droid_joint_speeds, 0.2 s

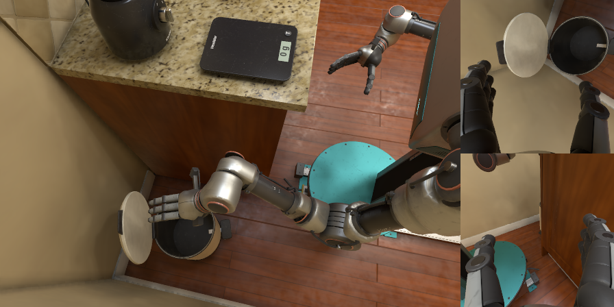R joints -42 11 25 118 105 -85 -9, 223 -238 611, 35 92 -18, 94 -34 3, 126, tips 0 -75 145, 23 74 147, 0 74 147, -23 74 147. L joints 8 7 2 110 -8 -84 24, 578 429 676, 55 26 -80, -72 -35 -60, 126, tips 0 75 145, 23 -74 147, 0 -74 147, -23 -74 147. Torso joints 562. Base. Camera 353 489 1477, 18 -32 -93, -93 -37 -5

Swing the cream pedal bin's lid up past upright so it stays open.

done
